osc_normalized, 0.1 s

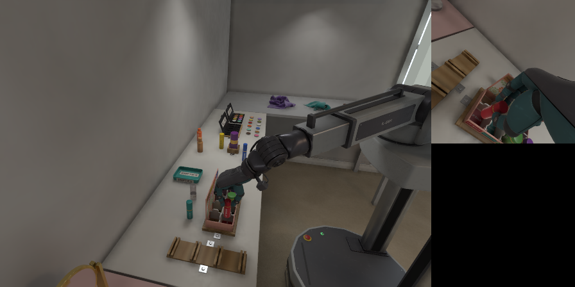R 651 330 894, 0 -6 -100, 100 -4 0, 17, tips 15 31 122, 24 63 122, 7 63 123, -8 30 73, -18 32 66. Base. Camera 602 887 1391, 15 -88 -46, -98 -18 2

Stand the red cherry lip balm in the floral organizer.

[-0.001, 0.000, -0.062, 0.000, 0.000, 0.000, 0.95, 0.000, 0.000, 0.000, 0.000, 0.000, 0.000, 0.000, 0.000, 0.000, 0.000, 0.000, 0.000, 0.000, 0.000, 0.000, 0.000, 0.000, 0.000]
